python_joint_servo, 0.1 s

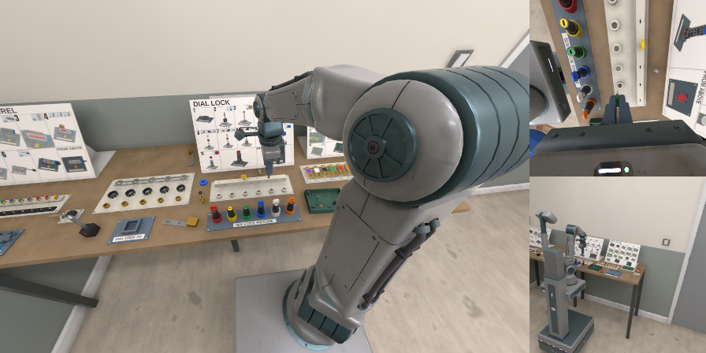R joints 36 3 49 114 -3 64 -76, 438 76 137, 1 -1 -100, 100 1 1, 4. Torso joints 400. Base. Head -7 46. Camera 3 141 562, 69 -8 -72, -11 -99 0
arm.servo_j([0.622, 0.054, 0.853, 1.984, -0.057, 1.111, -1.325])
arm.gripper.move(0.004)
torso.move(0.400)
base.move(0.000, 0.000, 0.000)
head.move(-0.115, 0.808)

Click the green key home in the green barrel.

arm.servo_j([0.583, -0.052, 0.881, 2.061, 0.037, 1.106, -1.299])
arm.gripper.move(0.000)
head.move(-0.114, 0.808)
